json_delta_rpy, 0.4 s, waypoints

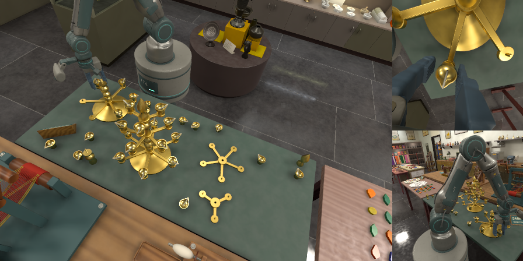R 416 -134 74, 2 -1 -100, 93 -35 2, 47. Base. Camera 874 710 878, -53 -26 -81, -54 84 9

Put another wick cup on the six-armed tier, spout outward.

{"arm": {"position": {"x": 1.9, "y": -1.0, "z": 0.8}, "rotation": {"roll": 0.0, "pitch": -0.4, "yaw": 0.0}}}
